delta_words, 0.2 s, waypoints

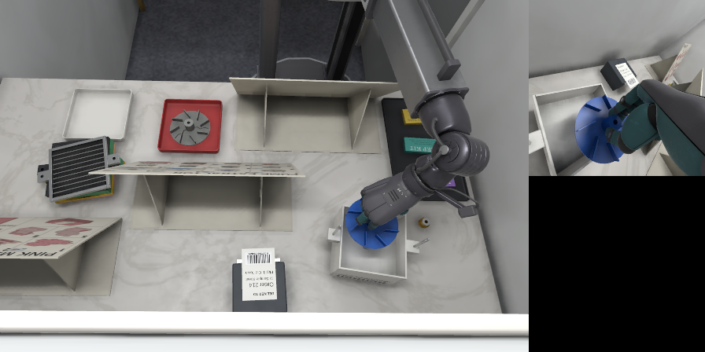R 256 727 216, 6 100 5, -90 8 -43, 17, tips 14 30 121, 24 62 123, 6 62 123, -8 29 64, -17 30 56. Base. Camera 902, 2 92 40, 100 -3 0

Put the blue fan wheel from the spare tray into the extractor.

R right 11 down 23 near 26 cw 2 close 15t503521492i498489497m500489496r500500499l500501502
